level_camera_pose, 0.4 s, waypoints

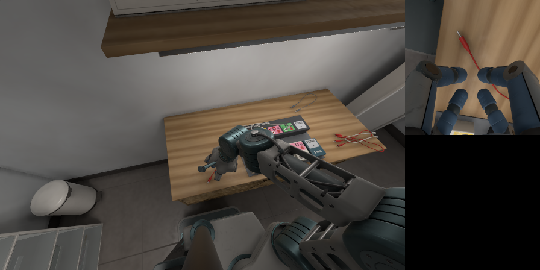R 73 591 176, -7 100 2, 29 0 96, 28, tips 0 -24 157, 23 0 157, 0 24 157, -23 0 157. Base. Head 78 60. Camera 695, 0 87 50, 100 0 0
R518648294493600502529500596028t500500500i500500500m500500500r500500500 B500500500 E500500

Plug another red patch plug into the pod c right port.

R510660287501600500552500585029
